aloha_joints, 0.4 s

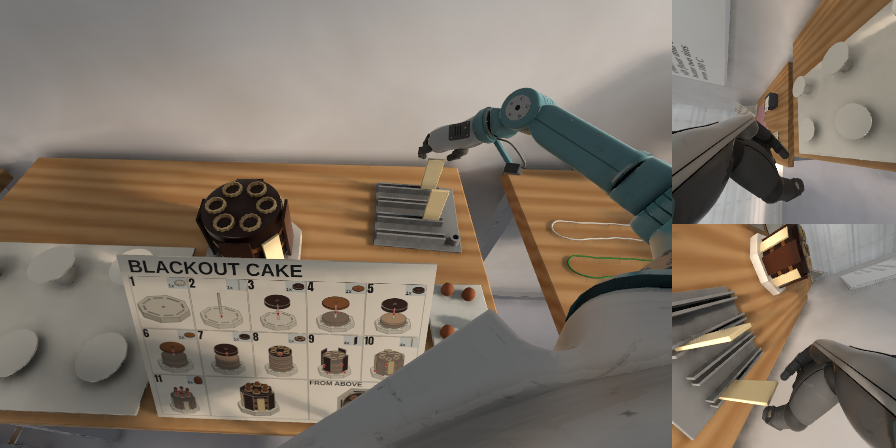R joints 11 62 -7 77 90 -46 -83, 485 -537 982, 39 -30 -87, 61 79 0, 28, tips 15 17 124, 15 77 125, 6 43 74. L joints 55 59 -63 111 25 -94 50, 472 409 1052, -14 48 -87, -97 -26 1, 21, tips 15 -22 124, 16 -72 126, 6 -43 74. Torso joints 435. Base. Head -31 52. Camera 97 -38 1484, 53 -31 -79, -51 -86 0
[0.960, 1.033, -1.102, 1.932, 0.434, -1.648, 0.868, 0.22, 0.015, -0.022, 0.124, 0.016, -0.072, 0.126, 0.006, -0.043, 0.074, 0.187, 1.077, -0.125, 1.343, 1.563, -0.807, -1.448, 0.29, 0.015, 0.017, 0.124, 0.015, 0.077, 0.125, 0.006, 0.043, 0.074, 0.435, 0.000, 0.000, 0.000, -0.533, 0.909]

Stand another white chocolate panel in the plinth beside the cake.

[0.960, 1.033, -1.102, 1.932, 0.434, -1.648, 0.868, 0.22, 0.015, -0.022, 0.124, 0.016, -0.071, 0.126, 0.006, -0.044, 0.074, 0.189, 1.049, -0.134, 1.315, 1.559, -0.794, -1.480, 0.31, 0.015, 0.016, 0.124, 0.015, 0.078, 0.125, 0.006, 0.043, 0.074, 0.435, 0.000, 0.000, 0.000, -0.532, 0.909]
